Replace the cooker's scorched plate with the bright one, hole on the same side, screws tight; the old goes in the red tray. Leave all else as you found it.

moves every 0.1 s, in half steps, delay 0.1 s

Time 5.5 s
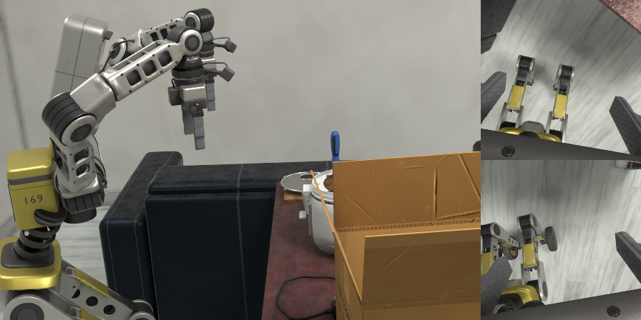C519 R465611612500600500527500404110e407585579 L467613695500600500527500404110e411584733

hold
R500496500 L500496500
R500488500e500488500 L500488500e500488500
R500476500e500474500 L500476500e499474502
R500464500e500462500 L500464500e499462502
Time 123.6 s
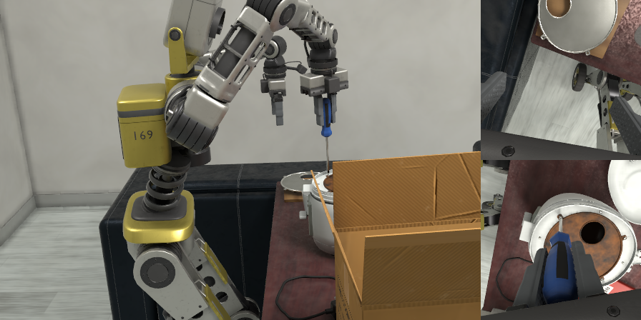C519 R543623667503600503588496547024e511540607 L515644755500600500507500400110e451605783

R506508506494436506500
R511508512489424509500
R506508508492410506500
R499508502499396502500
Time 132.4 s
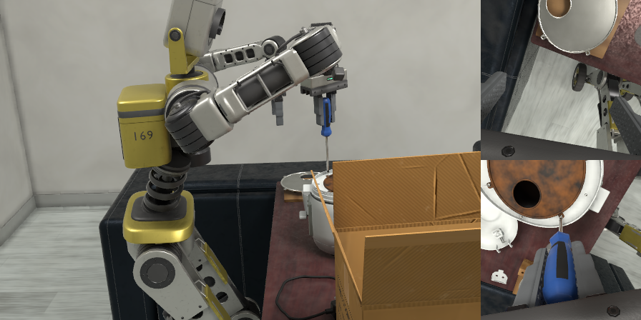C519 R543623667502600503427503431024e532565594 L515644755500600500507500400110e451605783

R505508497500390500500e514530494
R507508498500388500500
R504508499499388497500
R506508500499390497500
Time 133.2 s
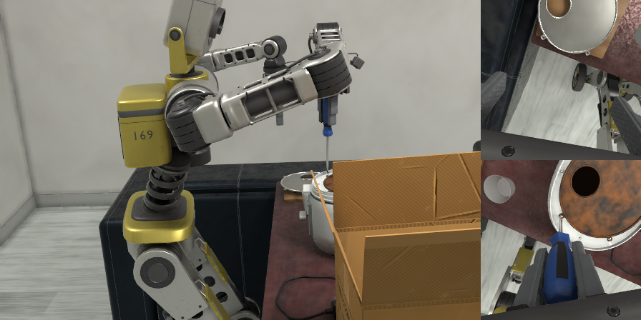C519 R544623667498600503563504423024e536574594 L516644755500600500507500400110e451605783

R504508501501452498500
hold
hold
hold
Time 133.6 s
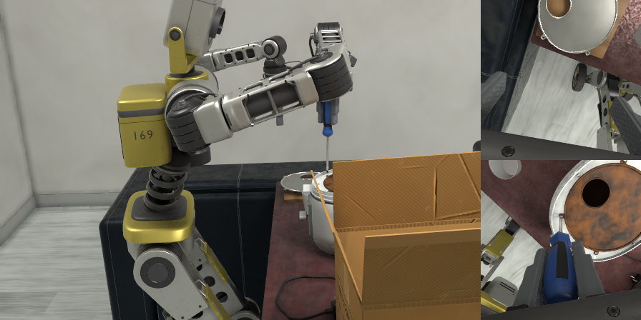C519 R544623667497600502583503444024e537576595 L516644755500600500507500400110e451605783

R502500501501510498500
R502496501501526498500
R502494501500552500500
R502496501497576501500
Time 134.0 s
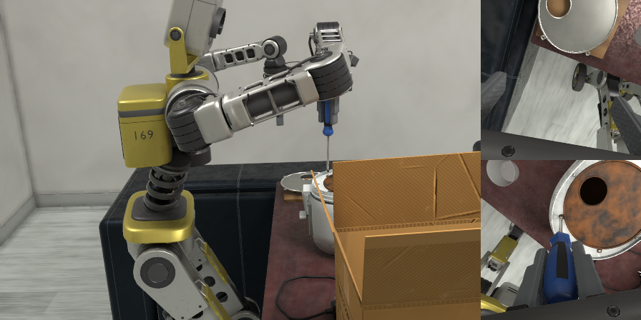C519 R544622667498600502574503433024e537576595 L516644755500600500507500400110e451605783

R502498501497594501500e492478500
R500500500497606501500
R500500500497612501500
R500500500497612501500e489474501
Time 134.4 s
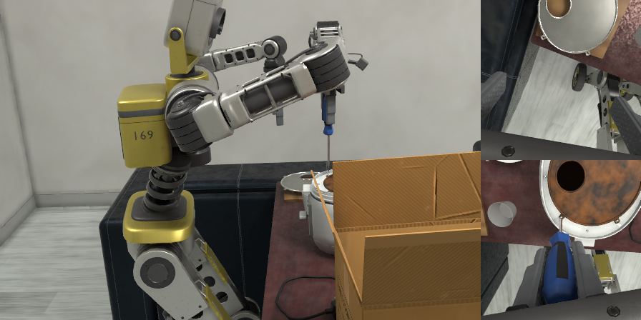C519 R544622667498600501500501400024e535571595 L516644755500600500507500400110e451605783

R500498500497612501500
R500498500497612501500
R499500502497610501500
R499500502497610501500e486472506
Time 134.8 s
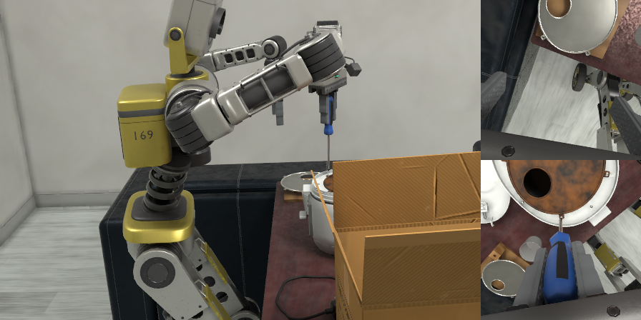C519 R544622668498600501434500425024e533566596 L516644755500600500507500400110e451605783

R499500502497612501500
R500500500497612501500
R500500500497612501500e482470509
R499498502496612501500
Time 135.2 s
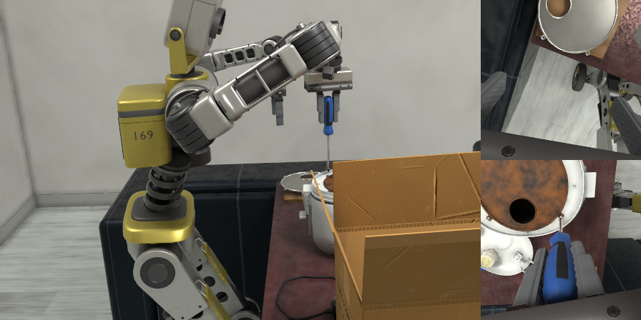C519 R544622668498600500400498509024e529559598 L516644755500600500507500400110e451605783

R499498502496612499500
R499500502496612499500
R499500502496612499500e476468516
R499500502496612499500
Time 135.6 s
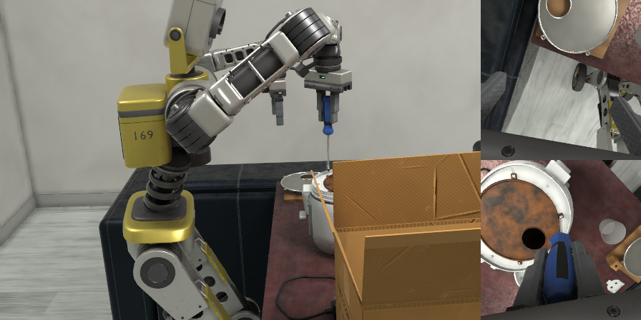C519 R544622668498600499432499573024e526555600 L516644755500600500507500400110e451605783

R499500502496612499500
R500500500498610499500
R502500501498610499500e468470523
R500500500496612499500
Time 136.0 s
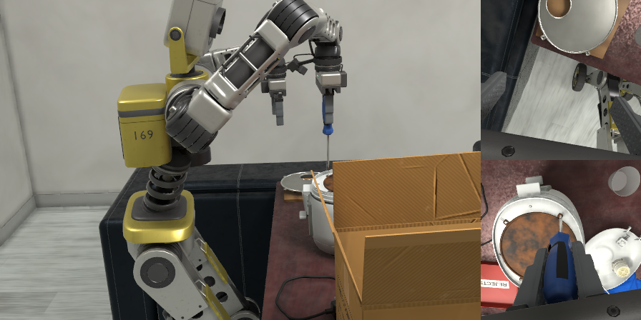C519 R544622668498600499507501600024e521548604 L516644755500600500507500400110e451605783

R499498502496612499500
R499498502496610499500
R502500501496598499500
R500502500499582497500e488492511
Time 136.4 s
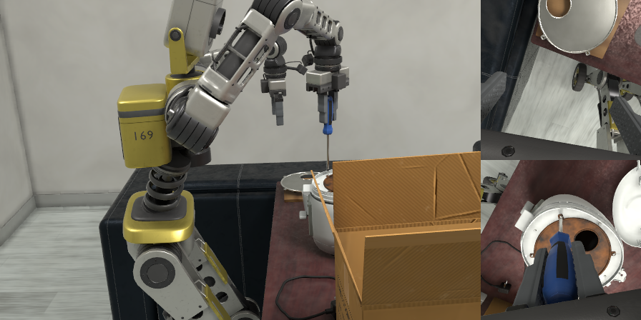C519 R544622669497600498578503562024e514542610 L516644755500600500507500400110e451605783

R500504500499548497500
R500504500500516500500
R500506500
R500508500
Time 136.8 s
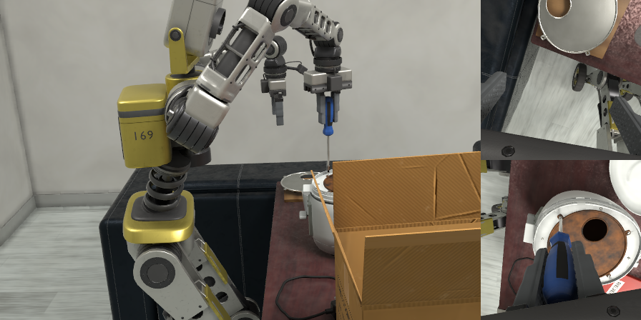C519 R544623669498600498593503537024e512541611 L516644755500600500507500400110e451605783

hold
hold
R500508500502478501500
R499508497502458501500
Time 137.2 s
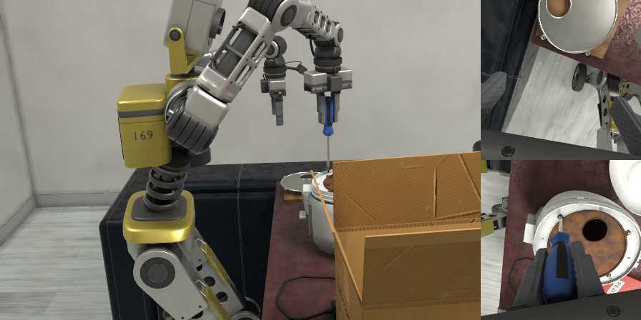C519 R544623669498600498591503542024e513542611 L516644755500600500507500400110e451605783

R494508494506468495500
R487508490507482490500
R490508493507466492500
R497508497501444498500
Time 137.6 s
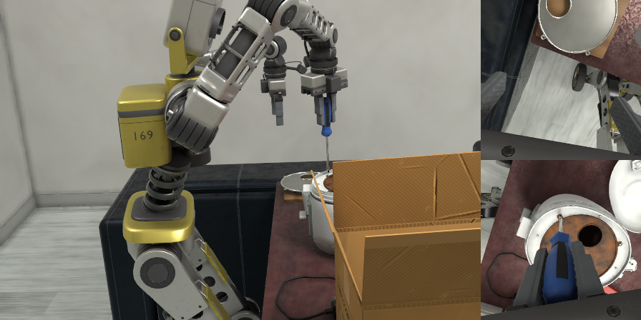C519 R542623667503600503579495562024e512540606 L515644755500600500507500400110e451605783

R507508504494456506500
R512508510491480510500
R508508509491482508500
R501508503497472501500
